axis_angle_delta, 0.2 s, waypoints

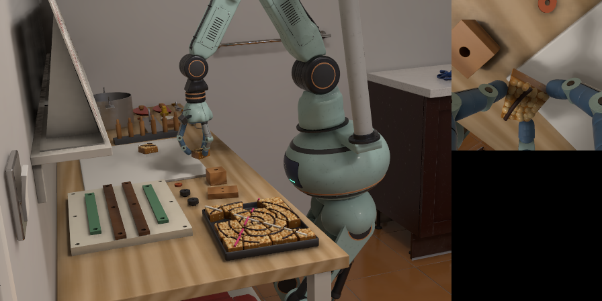R 361 34 935, 0 -1 -100, 44 -90 1, 45, tips 0 -30 146, 27 15 147, -26 15 147. Base. Camera 566 1704 1418, -16 -95 -28, -98 19 -6

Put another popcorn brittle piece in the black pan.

position: -1.7 6.2 0.3; rotation: 0.09 0.05 0.99 6.5; gripper: 3.0; thumb: 0.0 0.3 -0.1; index: -0.5 -0.3 -0.1; middle: 0.5 -0.3 -0.1
base: 0.0 0.0 0.0
